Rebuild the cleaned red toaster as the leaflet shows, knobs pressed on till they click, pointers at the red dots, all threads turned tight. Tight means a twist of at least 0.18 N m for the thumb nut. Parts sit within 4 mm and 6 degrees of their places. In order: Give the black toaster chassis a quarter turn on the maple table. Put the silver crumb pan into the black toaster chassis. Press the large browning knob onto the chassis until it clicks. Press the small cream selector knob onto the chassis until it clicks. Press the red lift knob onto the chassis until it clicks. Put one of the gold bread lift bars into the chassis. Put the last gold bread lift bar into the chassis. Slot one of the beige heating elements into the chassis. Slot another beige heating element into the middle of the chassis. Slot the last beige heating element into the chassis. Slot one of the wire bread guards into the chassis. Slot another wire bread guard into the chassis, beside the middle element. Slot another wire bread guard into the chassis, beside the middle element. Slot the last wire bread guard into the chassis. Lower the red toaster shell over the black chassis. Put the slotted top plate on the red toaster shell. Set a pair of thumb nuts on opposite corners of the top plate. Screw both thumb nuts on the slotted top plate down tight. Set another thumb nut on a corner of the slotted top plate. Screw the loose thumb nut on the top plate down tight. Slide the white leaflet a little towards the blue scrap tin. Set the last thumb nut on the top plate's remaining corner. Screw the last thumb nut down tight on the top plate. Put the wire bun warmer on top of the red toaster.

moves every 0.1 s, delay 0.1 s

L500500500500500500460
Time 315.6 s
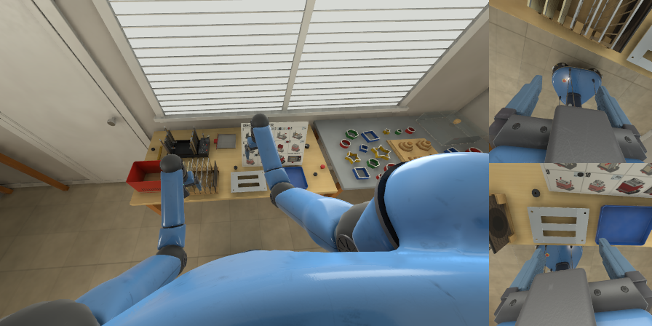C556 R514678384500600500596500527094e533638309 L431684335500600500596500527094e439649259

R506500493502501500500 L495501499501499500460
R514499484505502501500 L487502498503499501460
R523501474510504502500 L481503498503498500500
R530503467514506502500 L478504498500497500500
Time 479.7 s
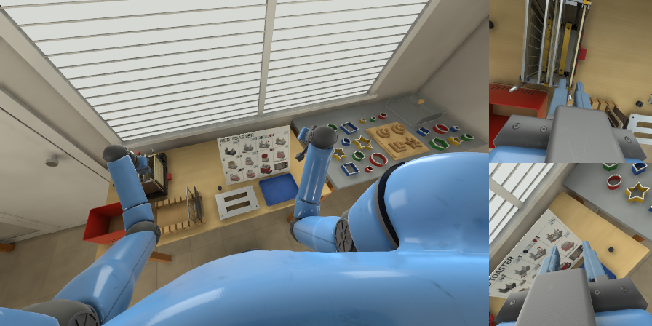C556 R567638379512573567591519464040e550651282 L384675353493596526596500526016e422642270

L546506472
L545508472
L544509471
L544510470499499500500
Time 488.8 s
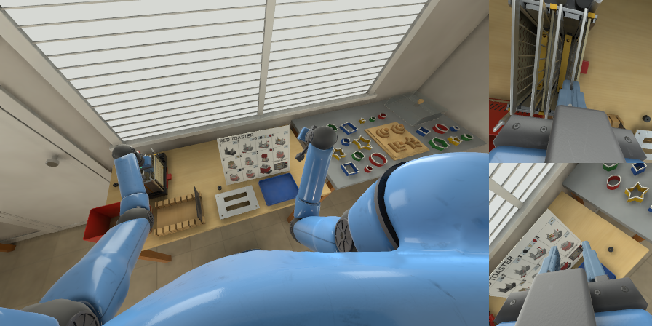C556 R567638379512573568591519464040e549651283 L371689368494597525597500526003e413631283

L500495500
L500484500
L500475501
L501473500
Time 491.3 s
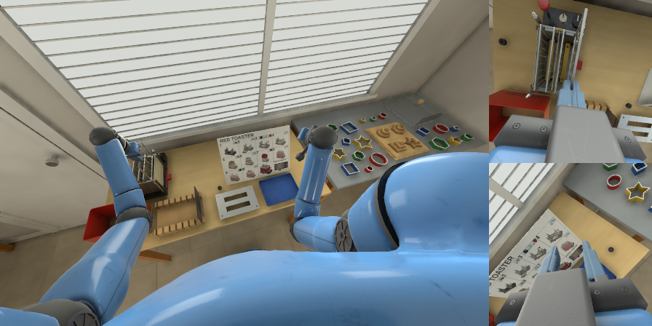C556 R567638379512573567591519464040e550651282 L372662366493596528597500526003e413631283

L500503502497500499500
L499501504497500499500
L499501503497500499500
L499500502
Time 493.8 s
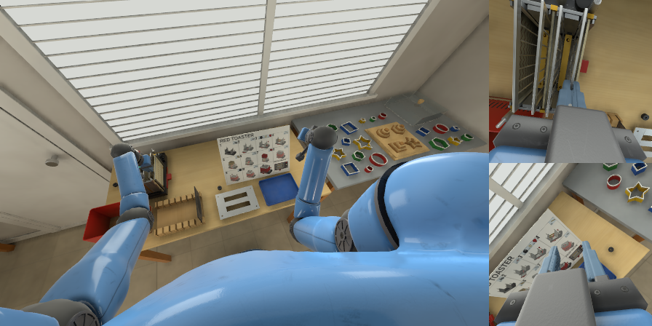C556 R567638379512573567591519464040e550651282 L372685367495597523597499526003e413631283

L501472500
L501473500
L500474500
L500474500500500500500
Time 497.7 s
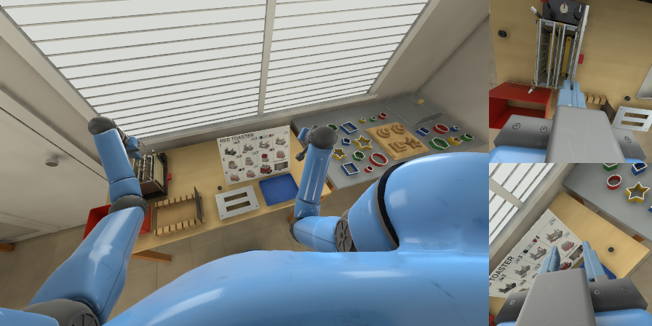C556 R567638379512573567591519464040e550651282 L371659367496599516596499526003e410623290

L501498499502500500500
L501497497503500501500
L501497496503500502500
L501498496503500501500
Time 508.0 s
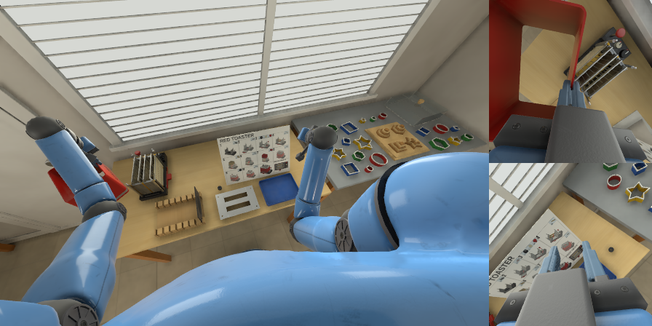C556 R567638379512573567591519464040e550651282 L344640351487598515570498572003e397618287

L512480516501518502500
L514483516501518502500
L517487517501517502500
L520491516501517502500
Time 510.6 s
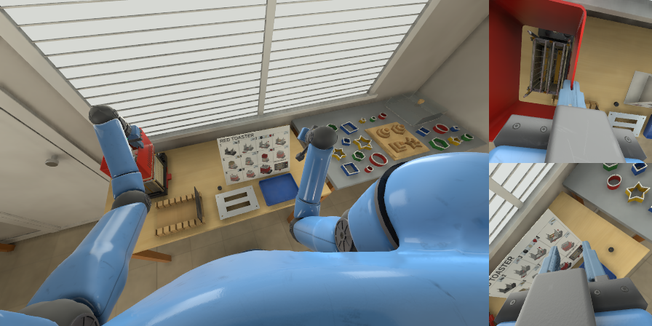C556 R567638379512573567591519464040e550651282 L377649375493596526597500526003e412622293

L500521499499500502500
L500527499
L500530499500500501500
L500531499
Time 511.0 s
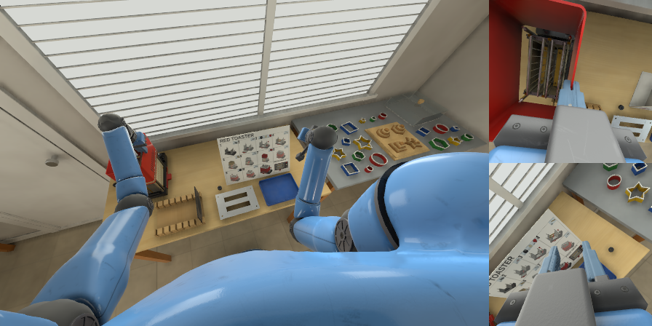C556 R567638379512573567591519464040e550651282 L377661375492596525597501526003e414625291

L500532499
L501531499
L501531498
L500530499
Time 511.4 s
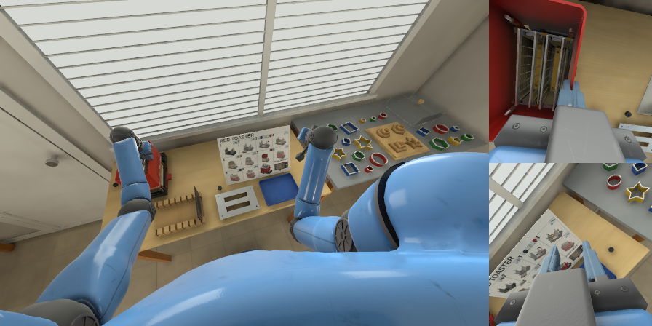C556 R567638379512573567591519464040e550651282 L377678375493596525597501526003e415628288

L500528500
L500522499
L500516499
L500511499
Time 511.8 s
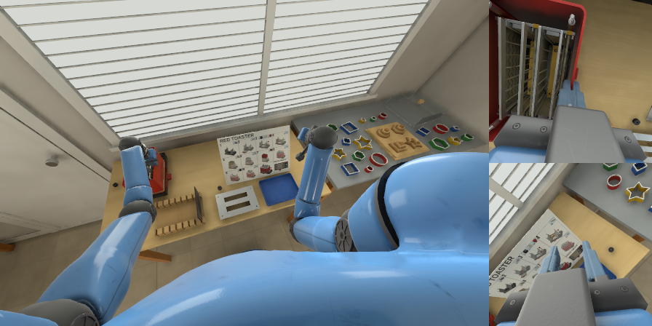C556 R567638379512573567591519464040e550651282 L377687375493596525597501526003e415628288

L501508499
L501503499
L501501499
L500501499
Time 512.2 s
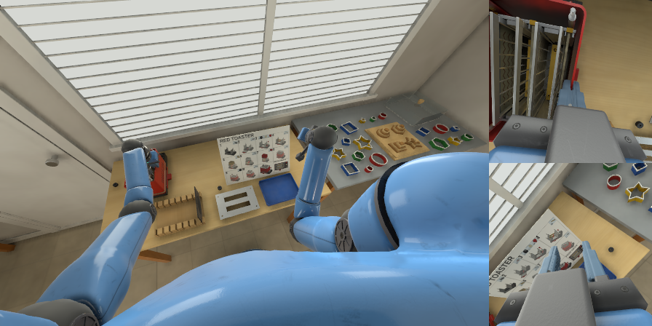C556 R567638379512573567591519464040e550651283 L377689375492596525597501526003e415628288

hold
L500502500500500499510
hold
hold
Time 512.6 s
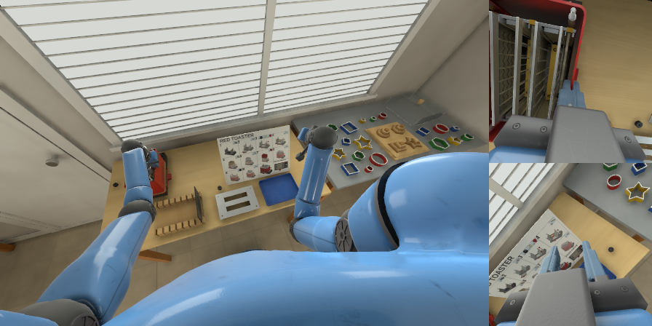C556 R567638379512573568591519464040e550651283 L377689376493596526597500526005e415628288

hold
L500498500
L500486499
L502474498500501501531
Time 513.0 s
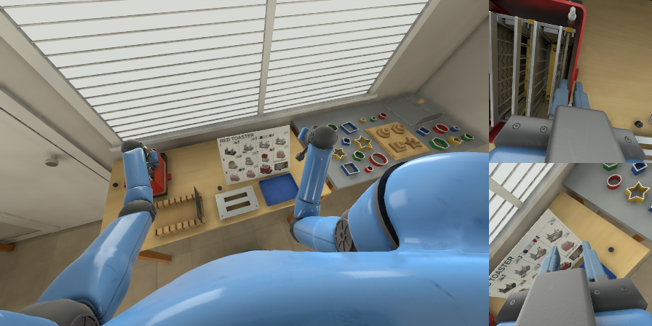C556 R567638379512573567591519464040e550651282 L377687375493596525597500526013e415628288

L511470495499507501500
L522471490498514500500
L530476486497517500500
L536482484497518501500
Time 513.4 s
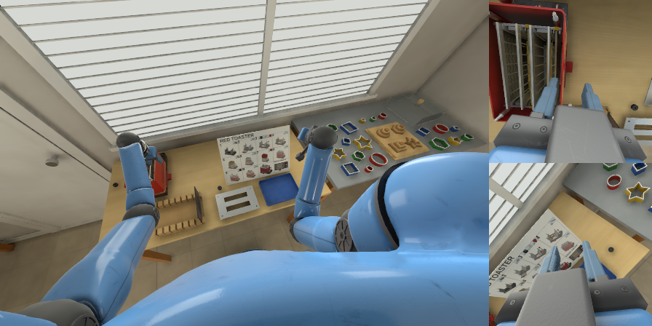C556 R567638379512573567591519464040e550651282 L385675371496597524600502509044e419632285

L540489483498519501500
L542495482499518500500
L544500482499518499500
L545503481499519500500
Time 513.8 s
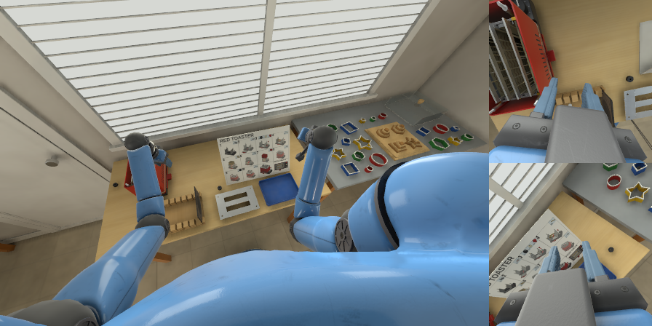C556 R567638379512573567591519464040e550651282 L403672363502597523598503481044e426639278

L545507481499519500500
L546511482498518500500
L546515482498518499500
L546517482499518499500
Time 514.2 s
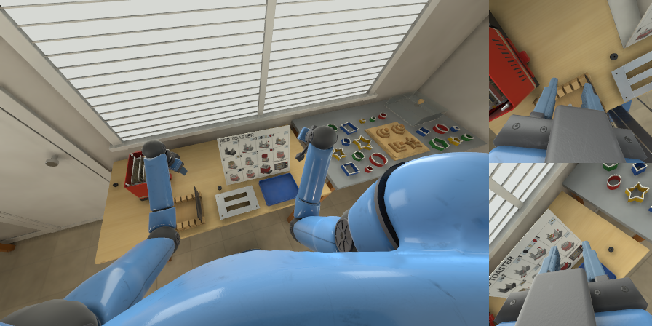C556 R567638379512573567591519464040e550651282 L424676355508598520589502454044e434645269

L545519482499518499500
L544522482499518499500
L544524482500518499500
L543526482500518498500
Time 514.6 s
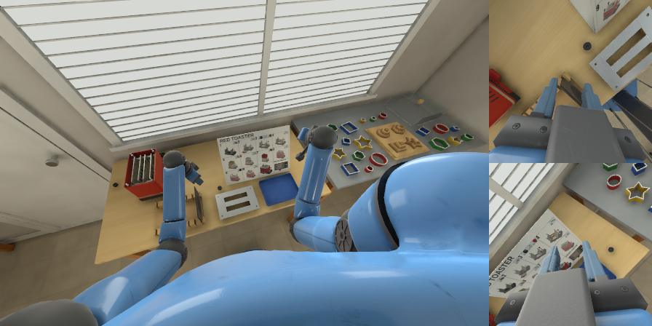C556 R567638379512573567591519464040e550651282 L444686347513598516572501431044e440649260

L542528483500518498500
L541529483500518498500
L539530483500518498500
L537530483500518498500
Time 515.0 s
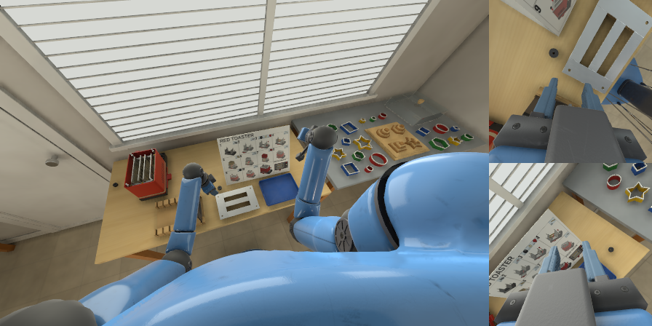C556 R567638379512573567591519464040e550651282 L464701338520597510547500412044e444651254

L533528484500516498500
L528523486501514498500
L519515489501511498500
L511509492501507498500
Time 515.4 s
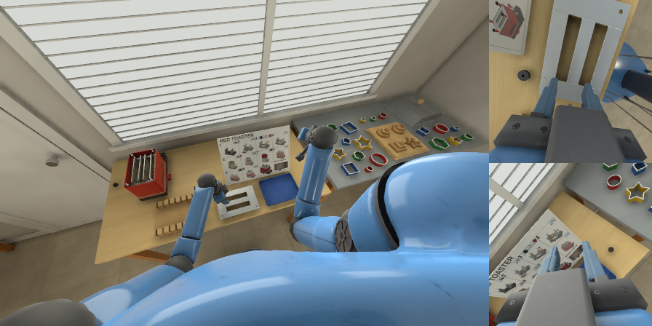C556 R567638379512573567591519464040e550651282 L475710333524597507529499404044e446652250

L505504496
L502501499
L500499501500500500500
hold
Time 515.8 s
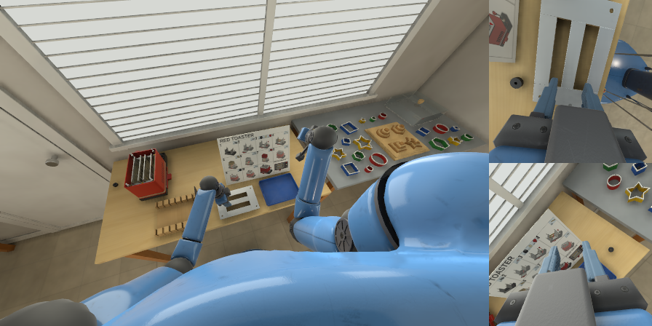C556 R567638379512573567591519464040e550651282 L476710332525597507528500404044e446652250

L500500500
hold
hold
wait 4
L501510501
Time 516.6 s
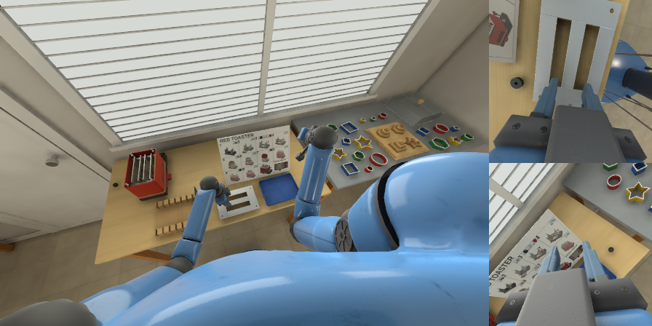C556 R567638379512573567591519464040e550651282 L476711332525597507528500404044e446652250

L501521502
L501524502
L500522501
L500518499
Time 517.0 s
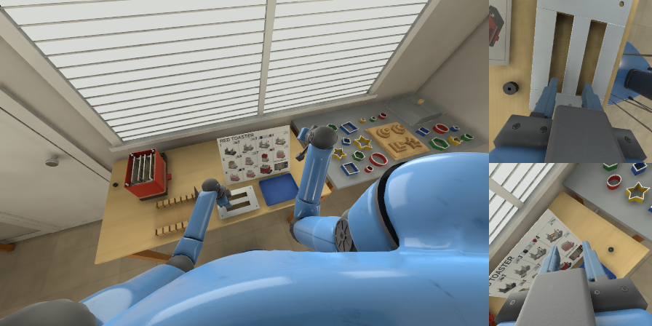C556 R567638379512573567591519464040e550651282 L476721333525597506528499404044e446651252

L500512499501500500500
L500506500
hold
hold
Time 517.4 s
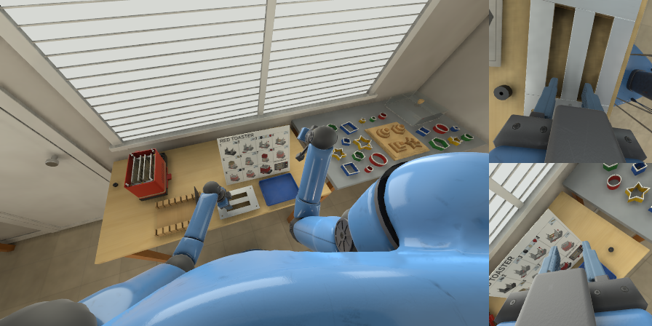C556 R567638379512573567591519464040e550651282 L476724333525597507527500404044e446651252

L500500500500500500460
L500500499500500500460
L500499499500500500460
hold
L500500500500500500467
hold
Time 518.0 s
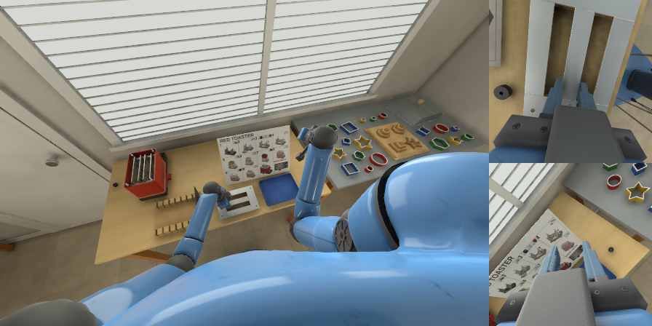C556 R567638379512573567591519464040e550651282 L476724333525597507527500404028e446651252

hold
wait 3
L499489500
L498477501500498500500
L492465503499494501500
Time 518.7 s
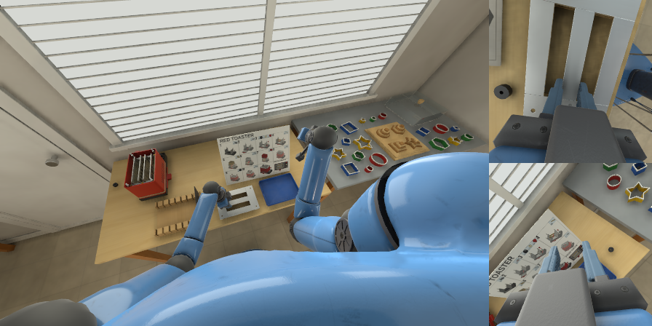C556 R567638379512573567591519464040e550651282 L476719333525597508529500404028e446651251

L483456503499490501500
L477454505499487501500
L472456506498485501500
L467460507498483501500
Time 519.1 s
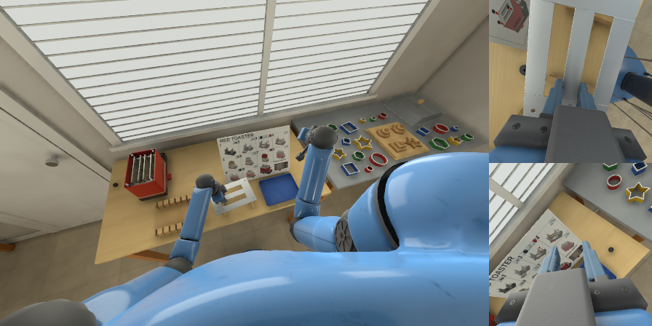C556 R567638379512573567591519464040e550651283 L466700335521597510546499411028e444652251

L464464508499482502500
L463469508499482502500
L462473508499482501500
L460476508499482501500
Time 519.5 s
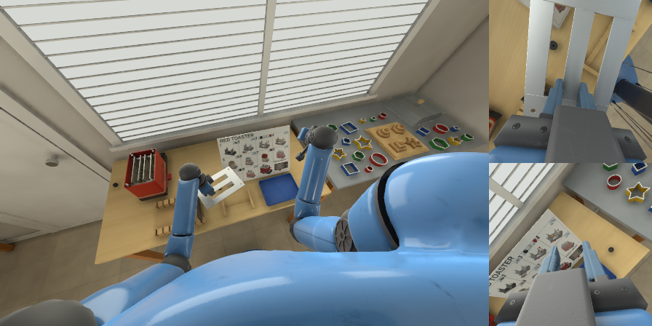C556 R567638379512573567591519464040e550651282 L452688338516598512566499425028e442651254

L460479508500482501500
L459481508501482501500
L459484508500483501500
L459486509500483501500
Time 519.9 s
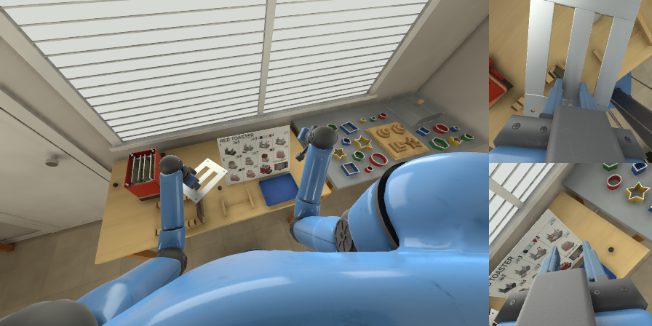C556 R567638379512573567591519464040e550651282 L431678342510598515586500449028e437649259

L459488510501482501500
L458489510502482501500
L458491510502483500500
L458492510502483500500
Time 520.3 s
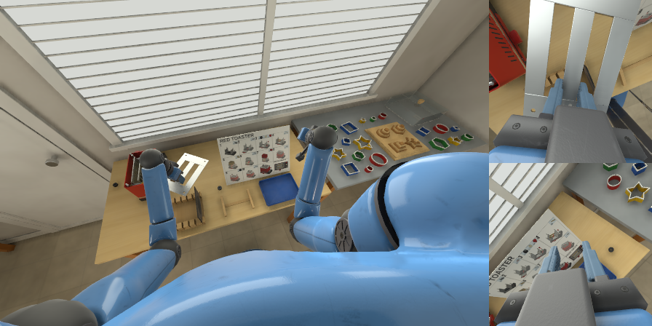C556 R567638379512573567591519464040e550651282 L415674346505598518596501471028e432646265

L458493510502482501500
L458495511502482501500
L457496512503483500500
L456497513504483500500
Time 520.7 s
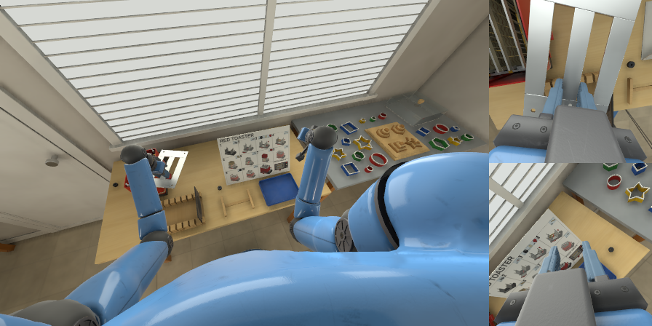C556 R567638379512573567591519464040e550651282 L396672351499598521600501499028e425643270

L455499514503483500500
L455501515503485500500
L455503516503488500500
L458506516502493500500
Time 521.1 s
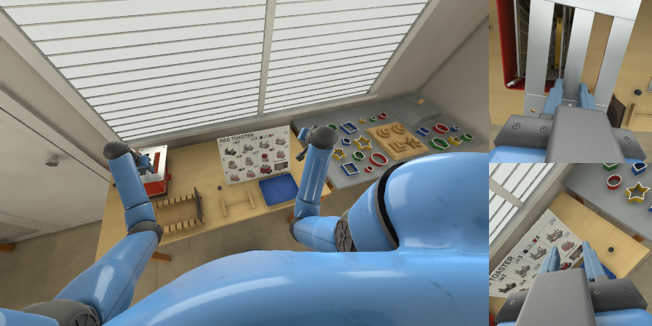C556 R567638379512573567591519464040e550651282 L376673358494597524597500523028e415636277

L464508515
L475508511
L485506507
L494502504
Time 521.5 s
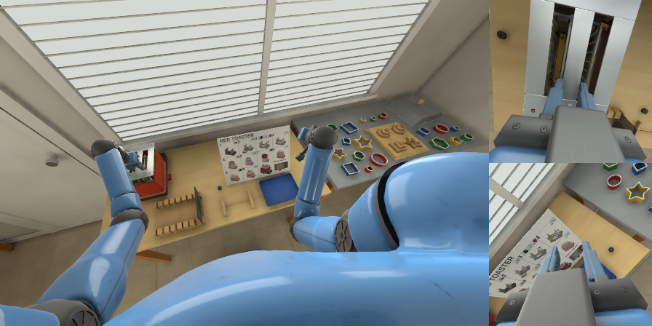C556 R567638379512573567591519464040e550651282 L361677364493597524596500527028e408629283

hold
hold
hold
hold
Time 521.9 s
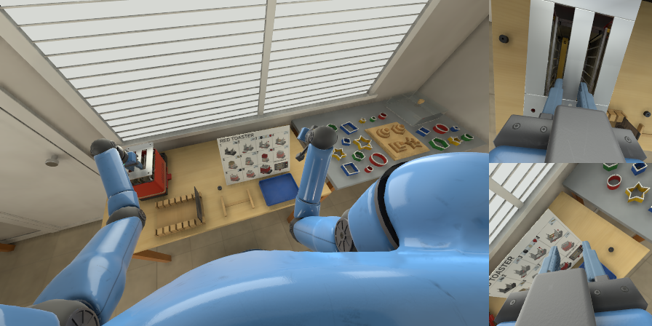C556 R567638379512573567591519464040e550651282 L361677364493597524596500527028e408629283

hold
L503500493501501500500
L505501486502501501500
L504503487
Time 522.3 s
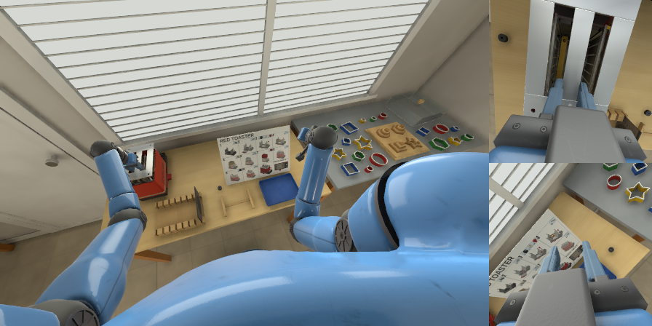C556 R567638379512573567591519464040e550651282 L362678361493596526597500526028e410632280

L502505492
L501508497
L501510499
L500511500
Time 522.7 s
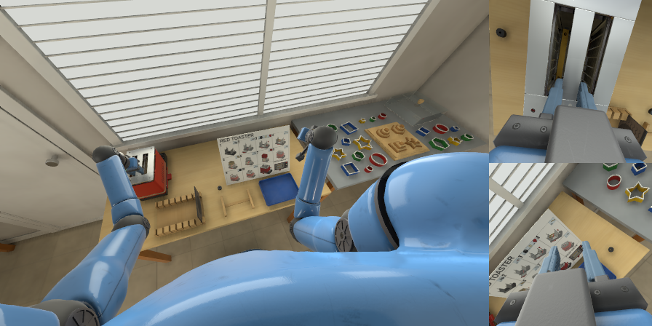C556 R567638379512573567591519464040e550651282 L362682359493596526597500526028e411634278

L500510500
L501505500
hold
hold
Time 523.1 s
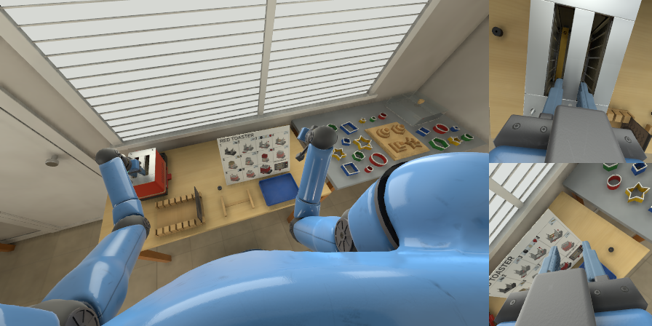C556 R567638379512573567591519464040e550651283 L362684360493596526597500526028e410634278

hold
L500502500500500500510
hold
hold
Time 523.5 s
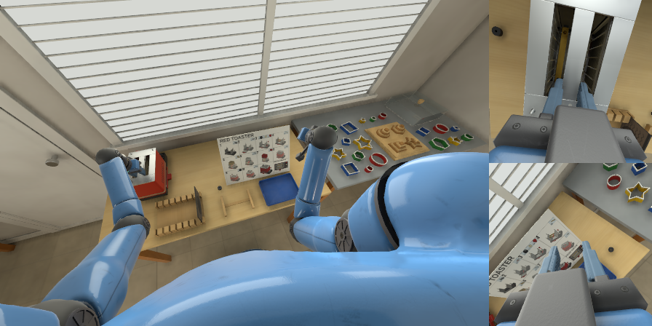C556 R567638379512573567591519464040e550651283 L362684360493596525597500526030e410634278

hold
hold
hold
L500497499
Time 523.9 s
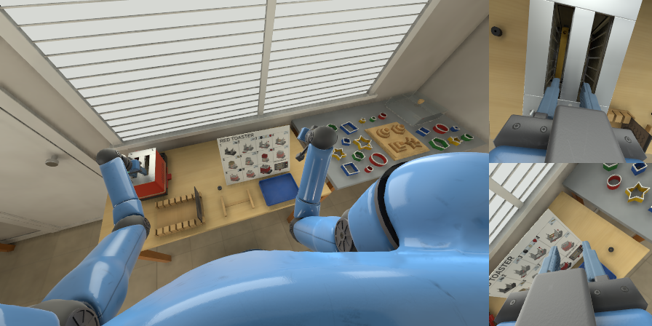C556 R567638379512573567591519464040e550651282 L362685359493596526597500526038e411634278

L500487499
L502477500500500500508
L515479502500497499500
L530488503499493498500
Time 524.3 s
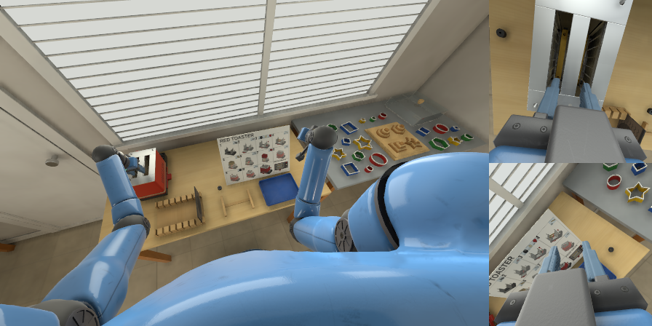C556 R567638379512573567591519464040e550651283 L367677360493596525596499529046e412634278

L540496505498489496500
L544500507498485495500
L544504507497483495500
L545507506497483495500
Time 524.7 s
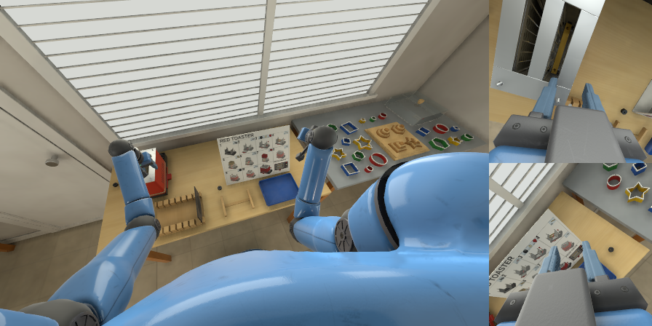C556 R567638379512573567591519464040e550651282 L386678363494598520586495551046e420637279

L545509505497483495500
L545511503497483496500
L545513502498483496500
L546516501498483496500
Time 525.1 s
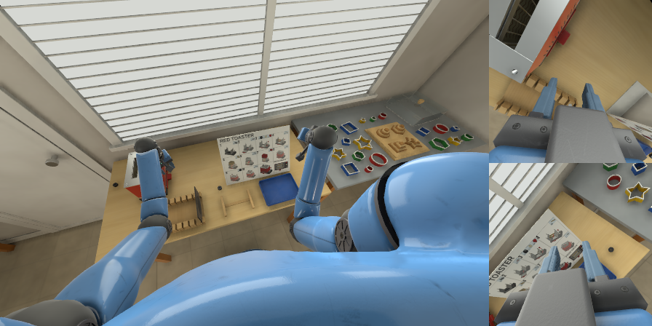C556 R567638379512573567591519464040e550651282 L404682364495599515571492570046e428639279

L546518499497483496500
L546521498497483496500
L545523497497483497500
L545525496497483497500
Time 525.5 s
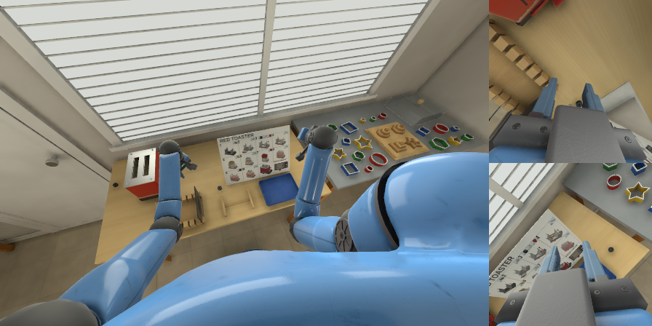C556 R567638379512573567591519464040e550651282 L424692363497599510550493586046e436640278

L544526495497484497500
L543527494497484497500
L543528493498484498500
L541528493498485498500
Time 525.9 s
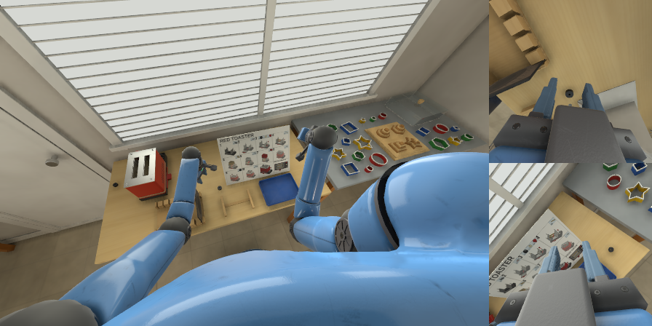C556 R567638379512573567591519464040e550651282 L444704360498600505527496596046e443640278

L537527494497486498500
L532523495498487499500
L524516497499491499500
L515511498499494499500
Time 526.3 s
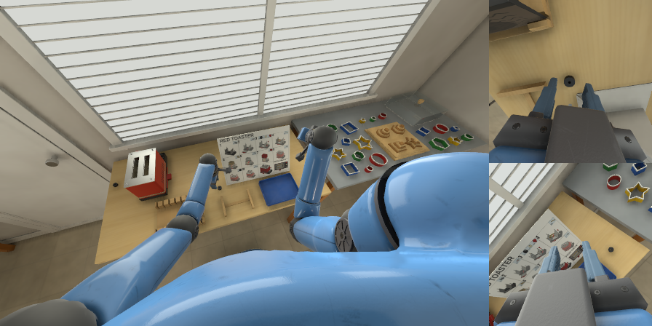C556 R567638379512573567591519464040e550651282 L458714358499600501508499600046e448639280

L507505499
hold
hold
L500500500
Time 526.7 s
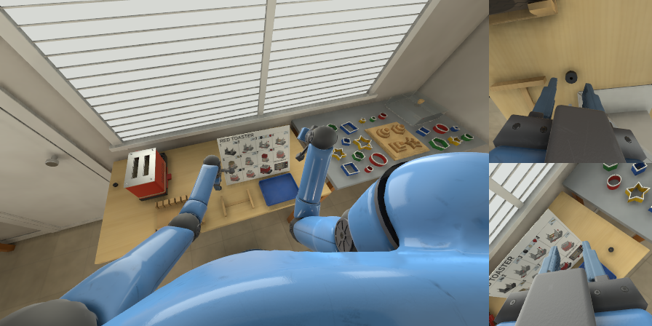C556 R567638379512573567591519464040e550651282 L460716358500600500506500600046e449638281

hold
L501504501
L501513501
L500519501
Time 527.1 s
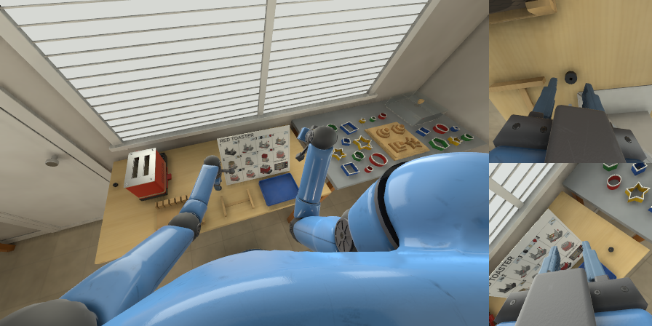C556 R567638379512573567591519464040e550651282 L460719358500600500506500600046e449637282

L500521500
L500518500
L500514500
L500508501
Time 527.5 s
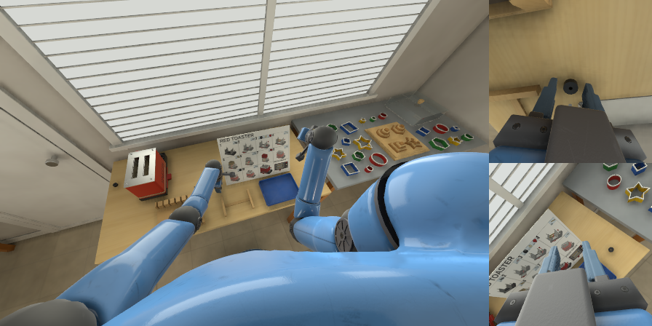C556 R567638379512573567591519464040e550651282 L460727359500600500506500600046e450634287

hold
L500500500
L500500499500500500460
L500500499499500500460
L500499500500500500460
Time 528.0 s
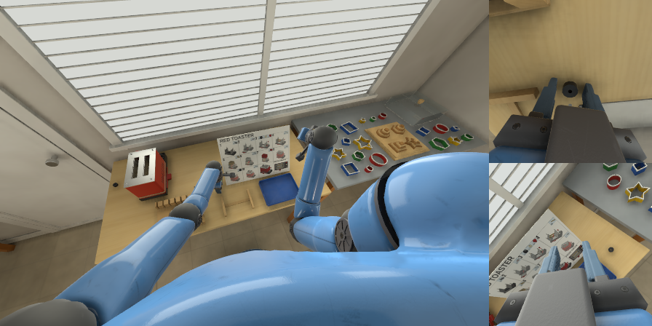C556 R567638379512573567591519464040e550651282 L460728358500600500506500600044e450633288

L500499501500500500460
L500500499500500500471
hold
hold
